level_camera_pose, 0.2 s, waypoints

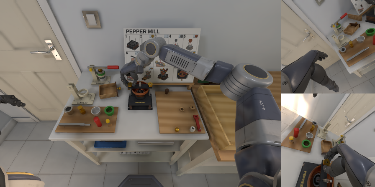R -55 423 437, 1 100 -1, -95 1 32, 17, tips 14 28 124, 24 60 126, 6 60 125, -9 40 61, -21 40 55. L -477 381 217, 0 100 0, 0 0 -100, 96, tips 15 12 123, 21 -106 124, 4 -106 125, -13 -107 122, -28 -104 102. Base. Head 0 49. Camera 577, 0 75 66, 100 0 0
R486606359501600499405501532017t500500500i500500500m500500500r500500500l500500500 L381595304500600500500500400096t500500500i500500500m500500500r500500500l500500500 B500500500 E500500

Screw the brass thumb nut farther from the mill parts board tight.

R486606359501600499423501563002t504522493i498487495m499489495r500500497l500500498 E501500
